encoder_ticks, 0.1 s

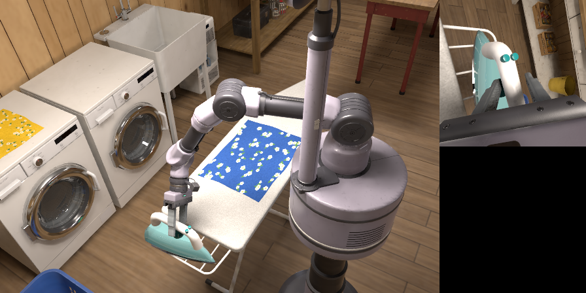R joints -68 76 73 -110 -54 -13, 92 558 976, -55 24 -80, -58 57 57, 52. Torso joints 385. Camera -761 487 2137, 72 -10 -68, -21 -97 -8
1280,2908,2883,801,1437,1896,52,385

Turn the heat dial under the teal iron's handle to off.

1281,2922,2852,794,1427,1914,52,385
